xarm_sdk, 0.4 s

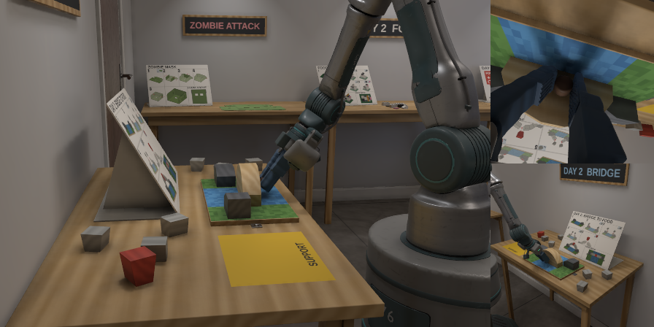R 170 -434 45, 54 -24 -81, 41 91 0, 23. Camera 851 572 385, -51 -83 -23, -85 52 1
arm.set_servo_cartesian([170.2, -434.3, 44.9, 179.8, 36.2, 155.5])
arm.set_gripper_position(217)

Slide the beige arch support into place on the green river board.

arm.set_servo_cartesian([178.4, -439.8, 44.9, 179.6, 36.1, 157.1])
arm.set_gripper_position(142)
